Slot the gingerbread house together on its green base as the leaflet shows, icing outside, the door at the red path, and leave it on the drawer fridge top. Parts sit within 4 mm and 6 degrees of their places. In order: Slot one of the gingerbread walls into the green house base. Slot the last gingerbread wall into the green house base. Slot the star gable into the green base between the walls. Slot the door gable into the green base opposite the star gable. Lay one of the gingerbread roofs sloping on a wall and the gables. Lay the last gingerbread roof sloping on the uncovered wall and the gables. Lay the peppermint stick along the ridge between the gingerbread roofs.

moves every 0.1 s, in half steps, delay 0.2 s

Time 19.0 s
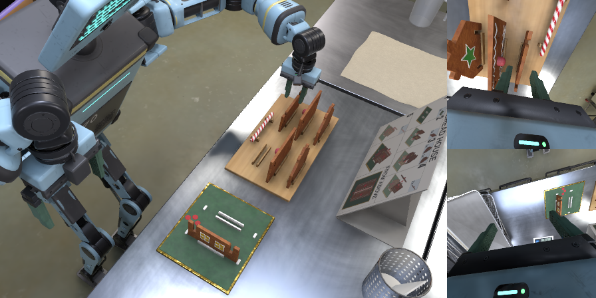C550 R446660349501600499551500586110e381641332 L571737502501600500414501551038e519679559

L500534500
L500530500
L500516500
L500506500
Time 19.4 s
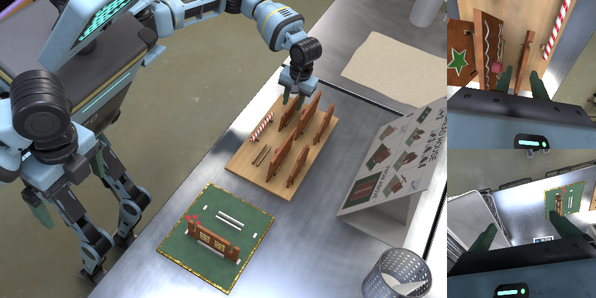C550 R446660349501600499551500586110e381641332 L571745502501600500414501552038e519682559

hold
L500500500500500500470
hold
hold
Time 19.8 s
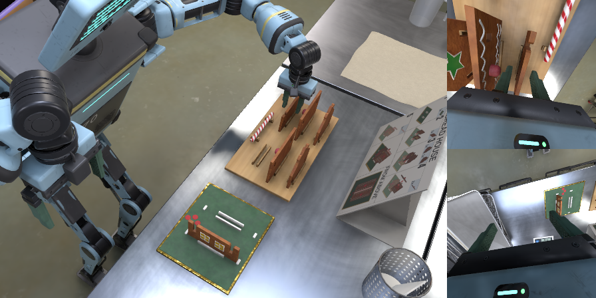C550 R446660349501600499551500586110e381641332 L571748502501600500414501552032e519682558

hold
hold
hold
L500488500
L500472500
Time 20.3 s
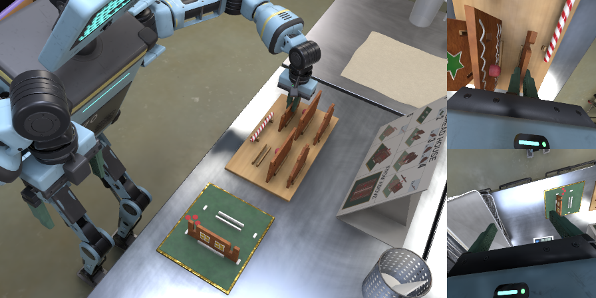C550 R446660349501600499551500586110e381641332 L571748502501600500414501552008e519682558

L500456500
L500444500
L500422496500502500500e498474500
L495406490500504500500e500466498
